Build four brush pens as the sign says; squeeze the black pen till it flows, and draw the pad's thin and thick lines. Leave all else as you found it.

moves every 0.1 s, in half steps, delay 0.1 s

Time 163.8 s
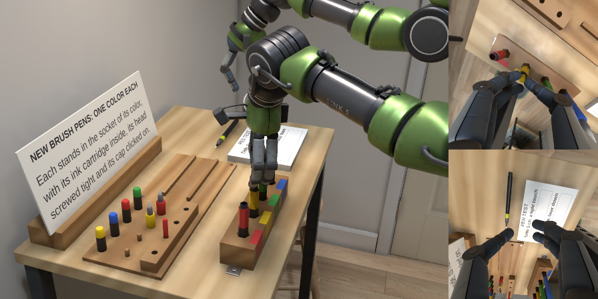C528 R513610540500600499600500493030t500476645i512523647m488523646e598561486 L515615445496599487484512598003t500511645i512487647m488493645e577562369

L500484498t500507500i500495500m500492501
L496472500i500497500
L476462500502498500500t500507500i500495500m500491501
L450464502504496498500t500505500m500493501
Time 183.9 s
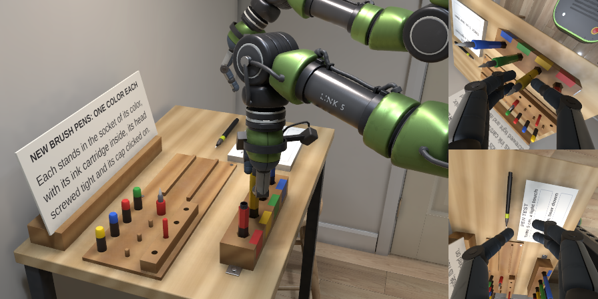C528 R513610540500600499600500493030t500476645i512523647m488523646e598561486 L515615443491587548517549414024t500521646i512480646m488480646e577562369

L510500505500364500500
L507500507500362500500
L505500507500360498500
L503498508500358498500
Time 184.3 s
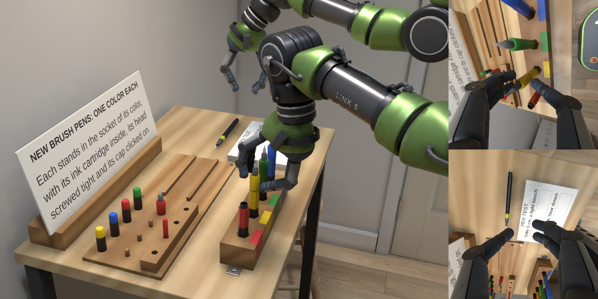C528 R513610540500600500600500493030t500476645i512523647m488523646e598561486 L515615444455587519580549465024t500521646i512480646m488480646e576562369

L503498508500362498500t500495500i500504500m500505500
L501498508500374500500
L499498506500392500500t500495500i500504500m500505500
L500500504500418500500t500495500i500504500m500505500
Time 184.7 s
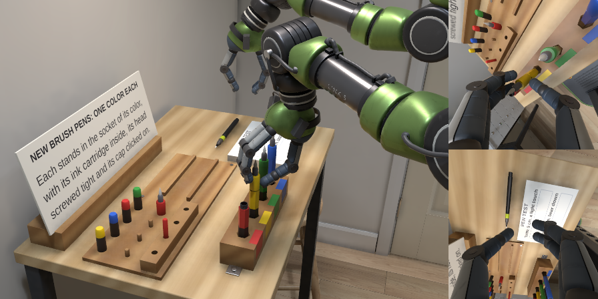C528 R512610540500600499600500493030t500476645i512523647m488523646e598561486 L515615445456587480580549535016t500517646i512483646m488483647e571562377

L500500502502444500500t500495500i500504500m500505500
L500498498502470500500t500499500i500500501m500501500
Lt500496498i500503499m500504498
Lt500492496i500506497m500507497
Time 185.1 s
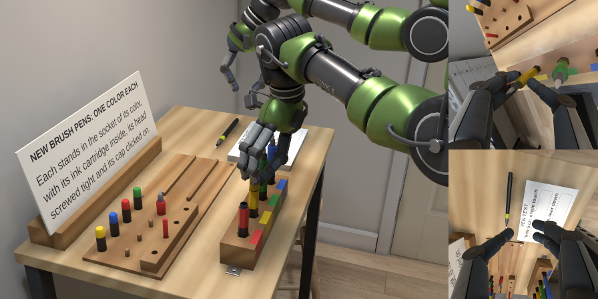C528 R513610540500600499600500493030t500476645i512523647m488523646e598561486 L515615445465588467564548559013t500515646i512484647m488485647e569562379

L502500498t500489495i500508496m500508496
Li500507497m500507497
L502500498500504500500t500494498i500504499m500505499
L502500496500518502500t500496499i500503499m500503499
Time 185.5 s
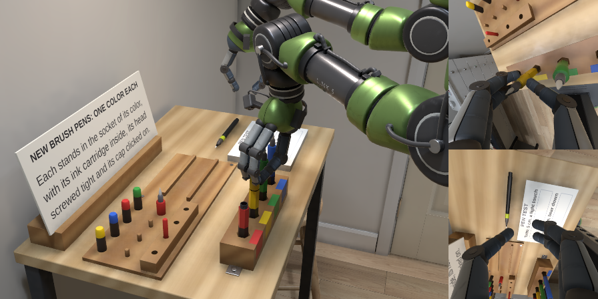C528 R513610540500600499600500493030t500476645i512523647m488523646e598561486 L515615445465588467564548560009t500513645i512486646m488487646e569562379

L502500496500538502500
L505500492500568502500
L505500490500594500500
L503500486500616500500t500494498i500505499m500505499
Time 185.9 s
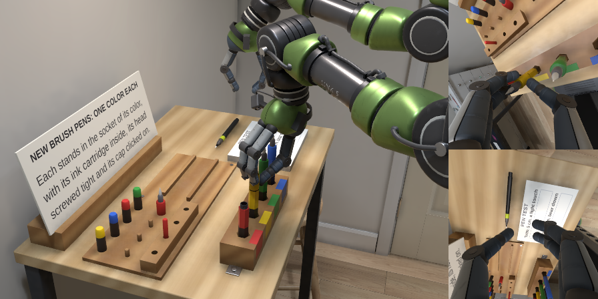C528 R513610540500600499600500493030t500476645i512523647m488523646e598561486 L515615445456587478578549539011t500514645i512485646m488486646e572562375

L501500486500630500500t500493497
L499502486500638500500i500506498m500505498
L497502488500640500500m500506498
L495500490500638500500t500492497i500507497
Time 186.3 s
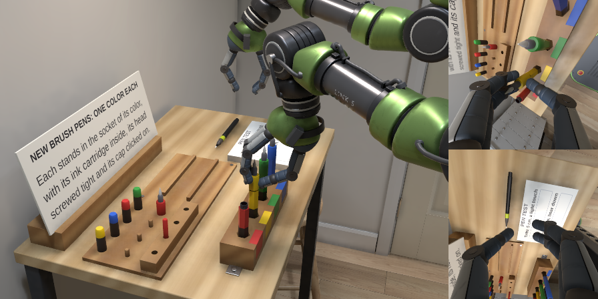C528 R513610540500600499600500493030t500476645i512523647m488523646e598561486 L515615443453587512585549480010t500513644i512485647m488487646e576562369

L495500491498638502500t500494498i500506498m500505498
L493500493498638502500t500496499i500503499m500503499
L492500495500640502500t500495499i500504499m500504499
L490500497500642500500t500496499m500503499
